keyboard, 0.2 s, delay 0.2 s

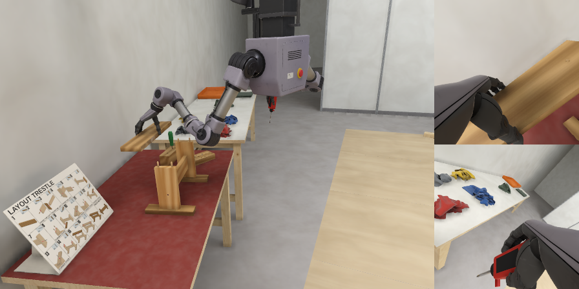R 369 512 2248, 1 100 0, -5 0 100, 31, tips -7 19 121, 22 61 123, 5 70 124, -13 77 122, -32 65 110. L -370 466 1510, 5 100 -1, 98 -5 -19, 95, tips 16 -4 127, 27 -114 119, 5 -113 121, -17 -113 118, -40 -102 103. Base. Camera 801, -2 34 94, 100 6 0

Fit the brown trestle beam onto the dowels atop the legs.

R> x15 L> x15 ring 0 1 0 B -46 -21 0.0
